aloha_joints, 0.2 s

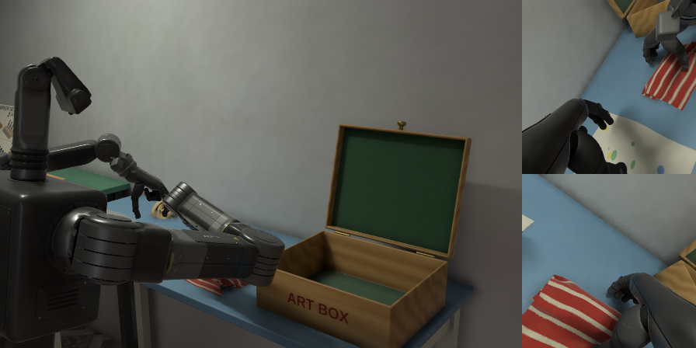R joints 81 13 -77 97 35 -100 87, 544 6 33, 0 0 -100, 97 -22 0, 84, tips 15 -3 124, 21 96 125, 4 96 125, -12 97 122, -28 97 106. L joints 93 64 -75 106 85 -63 7, 538 257 122, 0 0 -100, -82 57 0, 60, tips 15 -9 125, 24 -84 125, 6 -84 126, -10 -40 66, -21 -39 59. Torso joints 172. Base. Camera -420 -942 615, 75 62 -25, 63 -77 -1
[1.631, 1.119, -1.305, 1.847, 1.489, -1.093, 0.123, 0.62, 0.015, -0.009, 0.125, 0.024, -0.084, 0.125, 0.006, -0.084, 0.126, -0.010, -0.040, 0.066, -0.021, -0.039, 0.059, 1.418, 0.227, -1.344, 1.697, 0.605, -1.750, 1.510, 0.88, 0.015, -0.003, 0.124, 0.021, 0.096, 0.125, 0.004, 0.096, 0.125, -0.012, 0.097, 0.122, -0.028, 0.097, 0.106, 0.172, 0.000, 0.000, 0.000]

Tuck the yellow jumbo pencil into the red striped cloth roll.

[1.631, 1.119, -1.305, 1.847, 1.489, -1.093, 0.123, 0.62, 0.015, -0.010, 0.125, 0.024, -0.084, 0.125, 0.006, -0.084, 0.126, -0.010, -0.041, 0.066, -0.021, -0.040, 0.059, 1.410, 0.228, -1.349, 1.695, 0.597, -1.743, 1.512, 0.83, 0.015, 0.001, 0.125, 0.021, 0.094, 0.126, 0.004, 0.095, 0.125, -0.012, 0.096, 0.122, -0.028, 0.097, 0.106, 0.172, 0.000, 0.000, 0.000]
